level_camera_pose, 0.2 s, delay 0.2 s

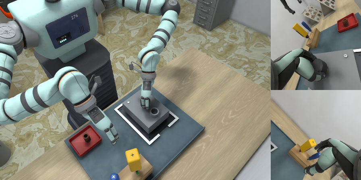R -121 588 289, 2 100 0, 66 -1 -75, 62, tips 12 2 105, 18 77 106, 3 77 105. L 5 746 510, 0 100 1, 7 -1 100, 37, tips 13 -14 104, 17 -64 105, 3 -64 105. Base. Camera 877, -4 79 61, 100 5 0
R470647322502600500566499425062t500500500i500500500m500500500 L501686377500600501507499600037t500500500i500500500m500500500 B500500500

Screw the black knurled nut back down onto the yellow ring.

Rt500499500i500500499m500501499 L501687377500600501580499560023t500484497i500512498m501506499
